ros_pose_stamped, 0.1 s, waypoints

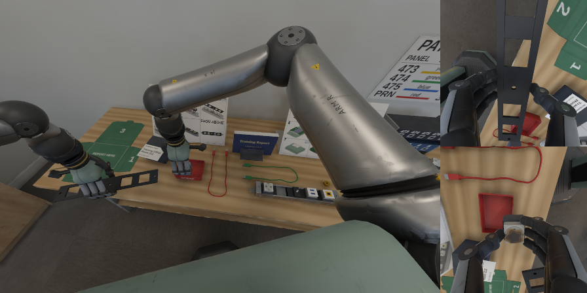R 475 58 920, 0 -1 -100, -99 16 0, 31, tips 0 -24 145, 23 20 145, 0 25 147, -23 23 146. L 451 338 920, 0 -1 -100, 100 1 0, 53, tips 0 36 145, 23 -35 147, 0 -34 147, -23 -34 147. Base. Head -12 50. Camera 131 -13 1426, 62 -14 -77, -21 -98 0
right_pose: {position: {x: 0.4754, y: 0.0577, z: 0.9204}, orientation: {x: 0.648, y: -0.762, z: 0.004, w: 0.002}}
right_gripper: {position: 0.0305}
right_thumb: {thumb_x: 0.0000, thumb_y: -0.0237, thumb_z: 0.1447}
right_index: {index_x: 0.0230, index_y: 0.0196, index_z: 0.1455}
right_middle: {middle_x: 0.0000, middle_y: 0.0245, middle_z: 0.1467}
right_ring: {ring_x: -0.0230, ring_y: 0.0230, ring_z: 0.1464}
left_pose: {position: {x: 0.4509, y: 0.3382, z: 0.9197}, orientation: {x: 0.705, y: 0.710, z: -0.003, w: 0.001}}
left_gripper: {position: 0.0531}
left_thumb: {thumb_x: 0.0000, thumb_y: 0.0363, thumb_z: 0.1449}
left_index: {index_x: 0.0230, index_y: -0.0346, index_z: 0.1466}
left_middle: {middle_x: 0.0000, middle_y: -0.0345, middle_z: 0.1466}
left_ring: {ring_x: -0.0230, ring_y: -0.0344, ring_z: 0.1466}
base: {forward: 0.0000, left: 0.0000, turn_left: 0.000}
head: {pan: -0.210, tilt: 0.874}

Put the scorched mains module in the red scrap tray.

right_pose: {position: {x: 0.5237, y: 0.0521, z: 0.9063}, orientation: {x: 0.694, y: -0.720, z: 0.001, w: 0.001}}
right_gripper: {position: 0.0146}
right_thumb: {thumb_x: 0.0000, thumb_y: -0.0165, thumb_z: 0.1424}
right_index: {index_x: 0.0230, index_y: 0.0209, index_z: 0.1455}
right_middle: {middle_x: 0.0000, middle_y: 0.0175, middle_z: 0.1448}
right_ring: {ring_x: -0.0230, ring_y: 0.0161, ring_z: 0.1446}
left_pose: {position: {x: 0.4508, y: 0.3369, z: 0.9208}, orientation: {x: 0.705, y: 0.709, z: -0.002, w: 0.001}}
left_gripper: {position: 0.0370}
left_thumb: {thumb_x: 0.0000, thumb_y: 0.0226, thumb_z: 0.1428}
left_index: {index_x: 0.0230, index_y: -0.0271, index_z: 0.1456}
left_middle: {middle_x: 0.0000, middle_y: -0.0275, middle_z: 0.1456}
left_ring: {ring_x: -0.0230, ring_y: -0.0261, ring_z: 0.1455}
base: {forward: 0.0002, left: 0.0002, turn_left: 0.000}
head: {pan: -0.200, tilt: 0.875}
